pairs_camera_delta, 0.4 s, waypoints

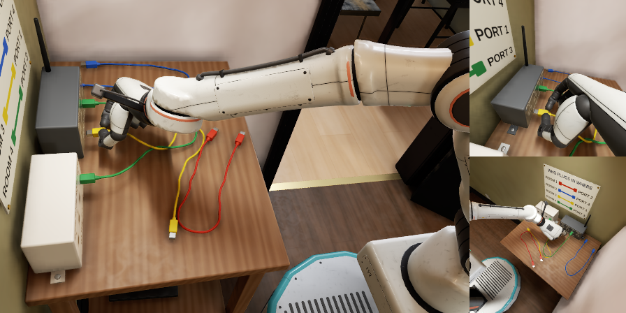R -279 -53 864, -62 55 57, -11 -77 62, 3, tips 27 47 155, 27 79 157, 9 64 88, -15 61 79, -31 60 72. Base. Camera 717, 16 -63 -76

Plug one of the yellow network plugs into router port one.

position x=-2 y=+0 z=-2 rotation rx=-0.5 ry=-1.3 rz=+1.0 grip=-3 thumb thumb_x=+0 thumb_y=+7 thumb_z=-3 index index_x=+1 index_y=-8 index_z=-4 middle middle_x=+0 middle_y=+0 middle_z=+0 ring ring_x=+0 ring_y=+0 ring_z=-1 little little_x=+1 little_y=+0 little_z=+0
